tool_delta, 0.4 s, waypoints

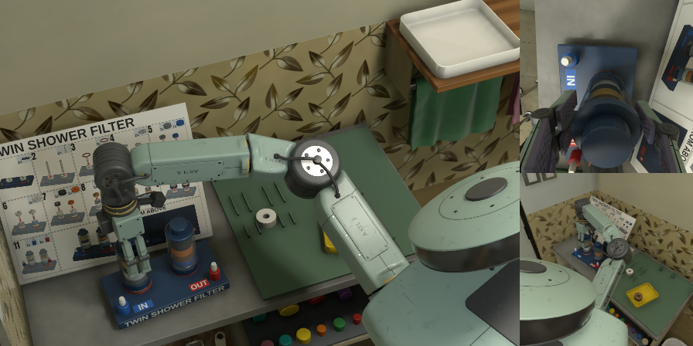R -301 1327 1090, 0 100 0, -45 0 89, 66. Base. Camera 1443, -2 71 70, 100 3 0

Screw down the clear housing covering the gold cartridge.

R500500500500501397500 B500500500
